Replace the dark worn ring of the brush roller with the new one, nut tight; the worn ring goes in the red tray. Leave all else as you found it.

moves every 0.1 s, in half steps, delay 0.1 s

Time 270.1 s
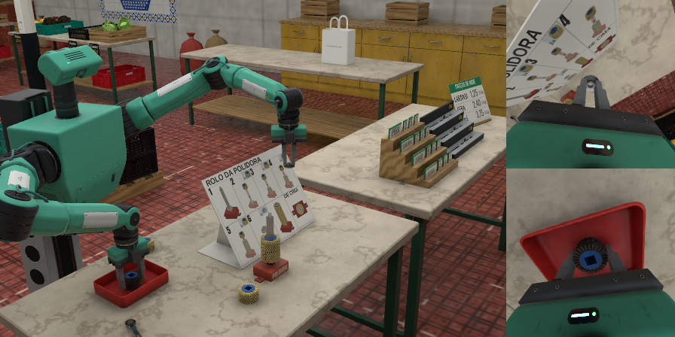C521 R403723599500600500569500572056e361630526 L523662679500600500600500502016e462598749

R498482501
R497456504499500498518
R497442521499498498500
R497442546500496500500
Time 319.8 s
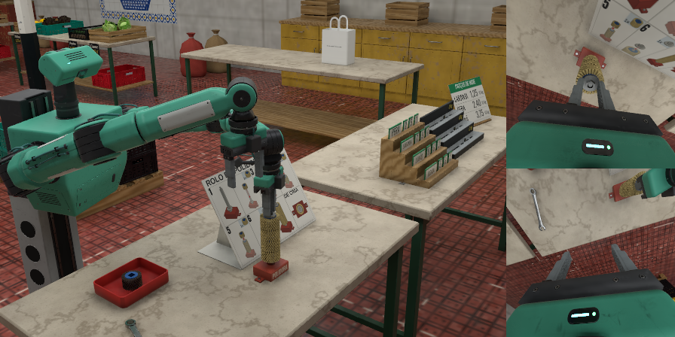C521 R492629564500600500572500569079e402600568 L506675616500600499538501593027e464624700

L499496503502406499500
L498498501500388500500
L498498501499378498500
L497498504499376498500
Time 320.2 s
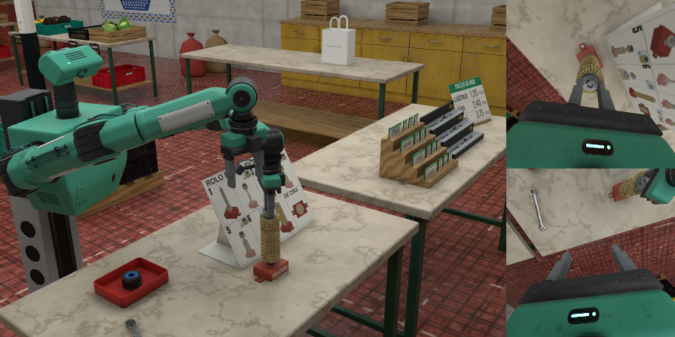C521 R492629563500600500572500569079e402600568 L506675616500600500469500595027e464622700

L497498504500376500500
L497498504500378500500
L499498503500378500500
L499498503499376498500
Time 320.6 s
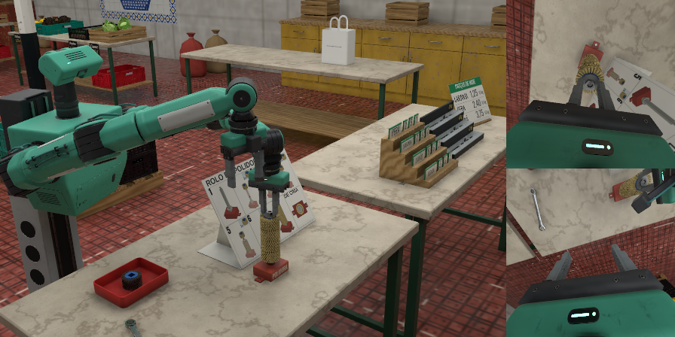C521 R492629564500600500572500569079e402600568 L506675616500600500411500545027e463621700

L497498504499376498500e495490494
L497498504500376500500
L496496502500376500500
L498498501500378500500
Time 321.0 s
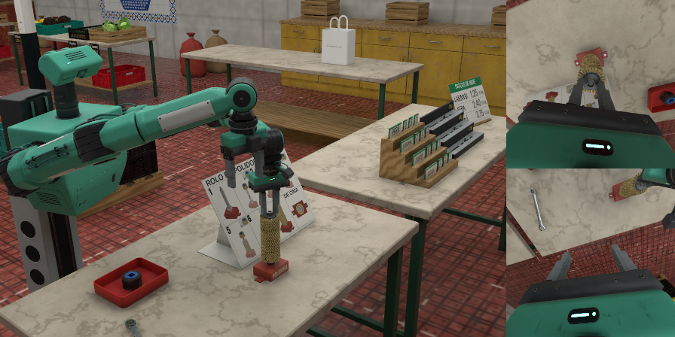C521 R492629564500600500572500569079e402600568 L506675617499600500414500449027e463618700

L498498501499378498500
L499498503499376498500
L497498504500376500500
L497498504500376500500
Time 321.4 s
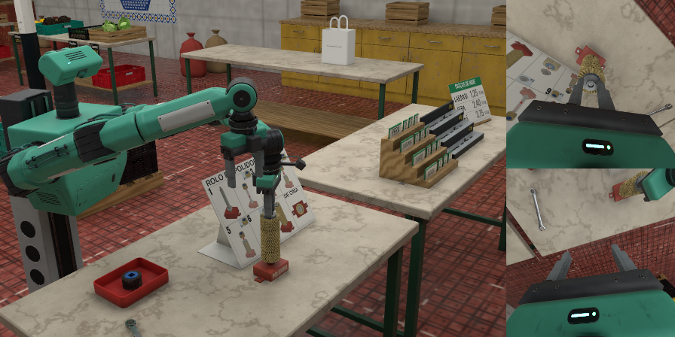C521 R492629563500600500572500569079e402600568 L506675616500600499486499401027e462617699

L496498502500376500500
L496498502500378500500e491490486
L499498503500378500500
L499496503499376498500
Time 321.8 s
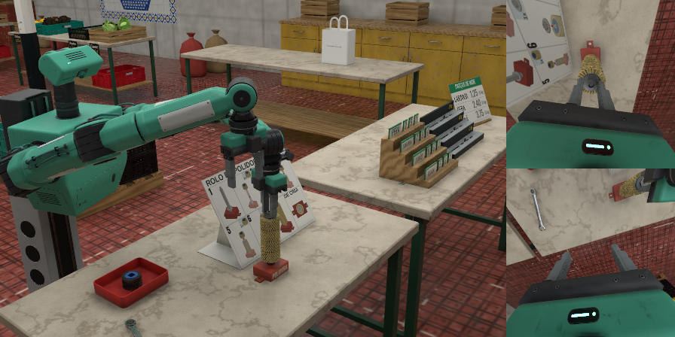C521 R492629563500600500572500569079e402600568 L506676616499600500560500420027e461614699

L497498504500376500500
L497498504500384500500
L499498503500426500500
L499498503500472500500
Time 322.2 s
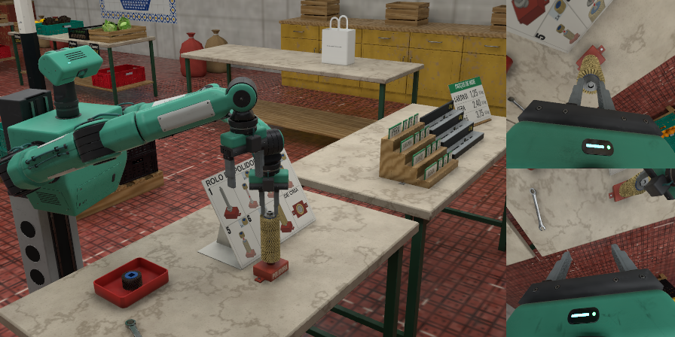C521 R492629563500600500572500569079e402600568 L506675616500600500600500503027e460611698

hold
hold
L496498502500504500473
L496498502500510500500
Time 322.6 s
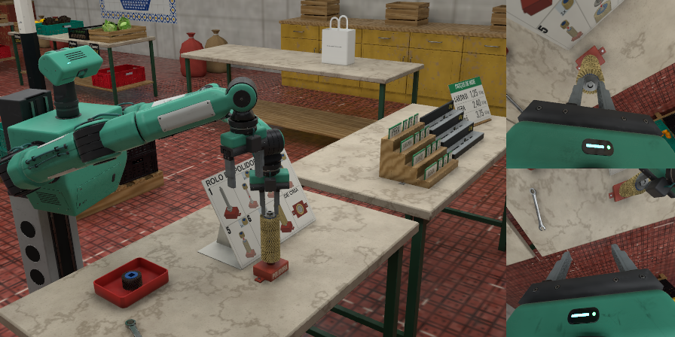C521 R492629563500600500572500569079e402600568 L506675616500600500600500508027e460611698

L497498504500528500500
L497498504500550500500
L497498504500576500500
L497498504500598500500
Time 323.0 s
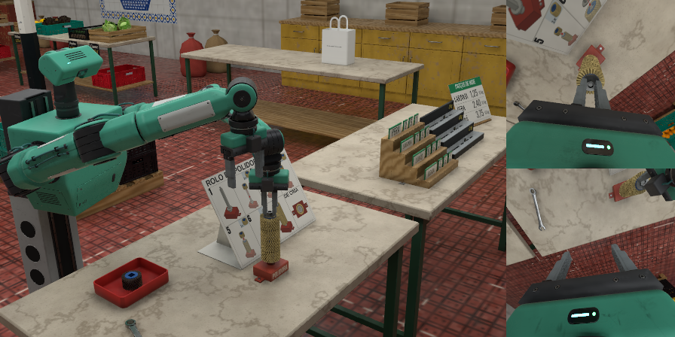C521 R492629563500600500572500569079e402600568 L506675616500600500598500481016e460612698

L496498502500610500500
L496498502500612500500
L496498502500612500500
L495498504500610500500
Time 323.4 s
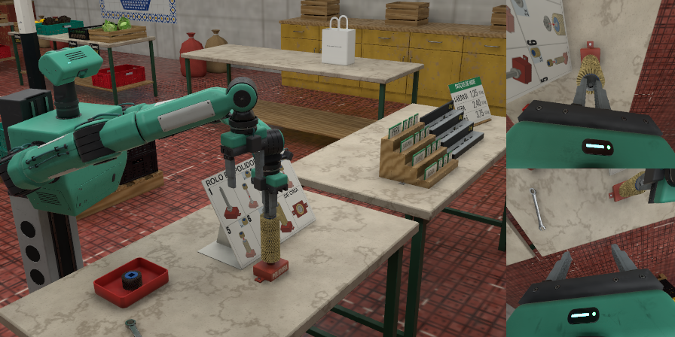C521 R492629564500600500572500569079e402600568 L506675616500600500556500417016e461614699

L495498504500610500500
L495498504501612502500e499512489
L495498504501612502500
L495498504500612500500
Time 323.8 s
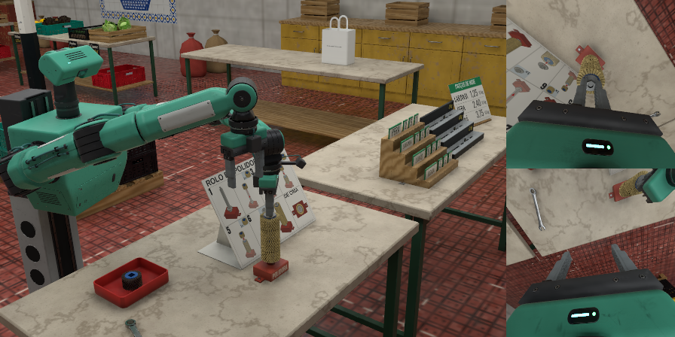C521 R492629563500600500572500569079e402600568 L506675616500600499479499402016e462616699

L495498504500612500500
L495498504502612499500
L495498504502610499500
L495498504500610500500
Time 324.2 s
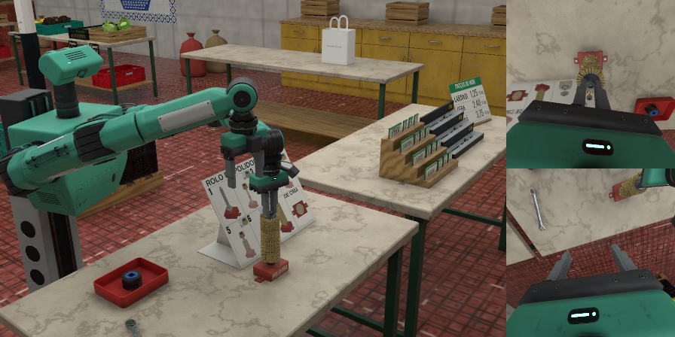C521 R492629563500600500572500569079e402600568 L506675616500600500415500448016e463618700

L495498504501612502500
L496498506501610502500
L496498506500594500500
L496498506500576500500
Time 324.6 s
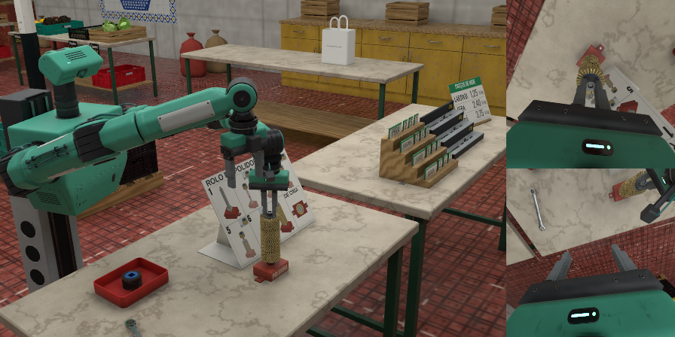C521 R492629563500600500572500569079e402600568 L506675616500600499401500515016e464620700

L496498506500554500500
L496498506500538500500
L496498506500532500500
L496498506500530500500
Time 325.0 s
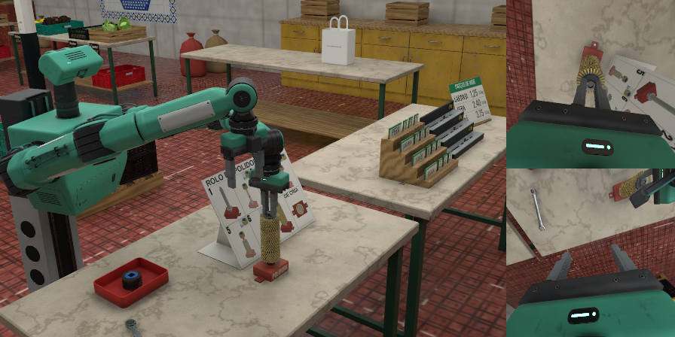C521 R492629563500600500572500569079e402600568 L506675616500600499418500557016e464621700

L498498505502530499500
L498498505502530499500
L498498505500530500500
L498498505500530500500
